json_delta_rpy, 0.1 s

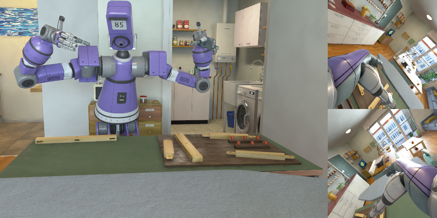R 484 -243 1293, 44 85 -30, 89 -46 0, 96, tips 15 -12 123, 21 106 124, 4 106 125, -13 107 122. L 340 365 1299, 61 -73 -30, -72 -67 16, 96, tips 15 12 123, 21 -106 124, 4 -106 125, -13 -107 122. Base. Camera 1790 -322 1243, -94 31 -17, 31 95 1

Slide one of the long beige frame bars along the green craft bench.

{"base": {"forward": 9.2, "left": 5.4, "turn_left": -3.0}}
